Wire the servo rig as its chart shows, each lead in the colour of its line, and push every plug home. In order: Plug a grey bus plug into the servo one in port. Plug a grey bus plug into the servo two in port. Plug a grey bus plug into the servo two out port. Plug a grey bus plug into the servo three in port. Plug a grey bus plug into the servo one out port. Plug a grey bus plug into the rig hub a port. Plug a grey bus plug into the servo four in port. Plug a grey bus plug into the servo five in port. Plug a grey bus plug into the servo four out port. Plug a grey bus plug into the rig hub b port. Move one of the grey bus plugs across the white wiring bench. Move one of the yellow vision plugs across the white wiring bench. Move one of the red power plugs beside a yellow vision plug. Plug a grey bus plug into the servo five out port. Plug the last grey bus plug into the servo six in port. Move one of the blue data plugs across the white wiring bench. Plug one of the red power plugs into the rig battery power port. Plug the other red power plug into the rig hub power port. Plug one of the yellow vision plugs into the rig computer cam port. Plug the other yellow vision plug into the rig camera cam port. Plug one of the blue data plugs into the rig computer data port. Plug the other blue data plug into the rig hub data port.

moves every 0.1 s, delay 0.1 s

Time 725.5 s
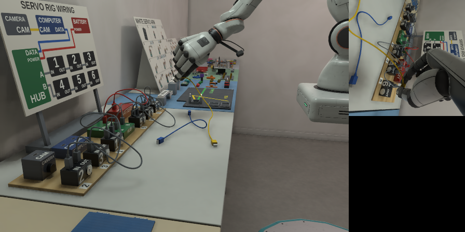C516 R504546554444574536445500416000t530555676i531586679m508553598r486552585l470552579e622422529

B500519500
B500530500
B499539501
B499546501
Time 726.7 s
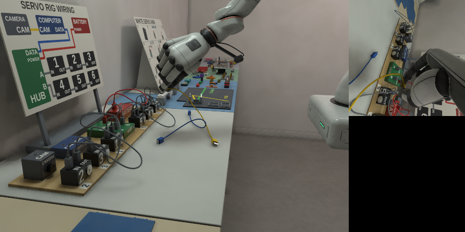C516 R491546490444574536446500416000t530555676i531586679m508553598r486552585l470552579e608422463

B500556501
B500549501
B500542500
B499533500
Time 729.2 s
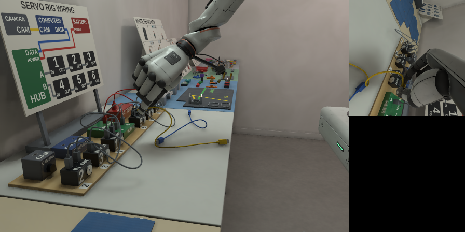C516 R477558470444581517468498405000t530555676i531586679m508553598r486552585l470552579e582436453

R490521515500490496500
R492525509501494498500
R494530505501498499500
R496527502
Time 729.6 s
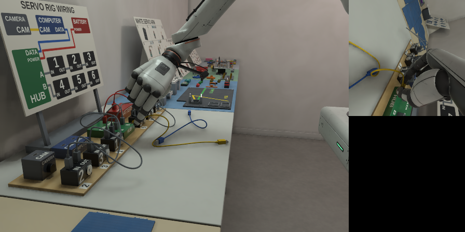C516 R473568475447584510480499402000t530555676i531586679m508553598r486552585l470552579e575444459

R496517500
R496507500
R496501500501500501500
R497496501501500503500
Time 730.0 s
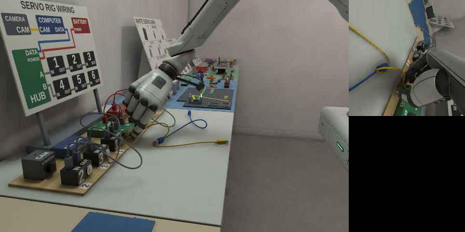C516 R471577476447584510481500402000t530555676i531586679m508553598r486552585l470552579e570450461

R498494500501500504500
R498493500501500505500
R497494501501500506500
R497495501501500506500
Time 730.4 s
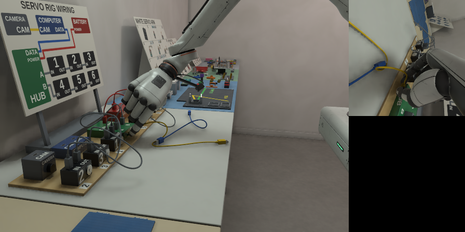C516 R469575476442580511481500402000t532555676i530586679m508553598r486552585l470552579e571449461

R497495501501500506500
R496495501502500506500
R497494501502500505500
R497495501501500505500
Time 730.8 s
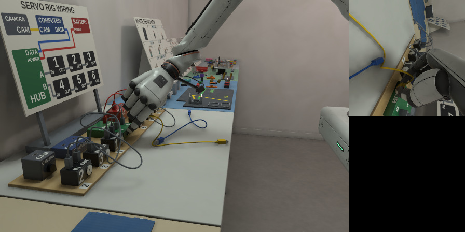C516 R467573477435575513481500402000t533555676i530586679m508553598r486552585l470552579e572448461

R496495501501500506500
R496498501501500506500
R498496500501500506500
R507487498
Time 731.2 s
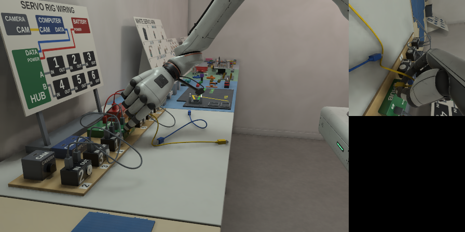C516 R465571477430570514481500402000t534555676i530586679m508553598r486552585l470552579e573448461

R515475497
R521464495
R520458495499501499500
R512454497499502498500
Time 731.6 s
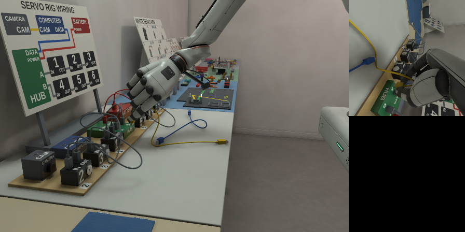C516 R471559476428568514481500402000t533555676i530586679m508553598r486552585l470552579e582437456

R503459497499502496500
R494469494498501496500
R486479490498500496500
R474488483498498495500
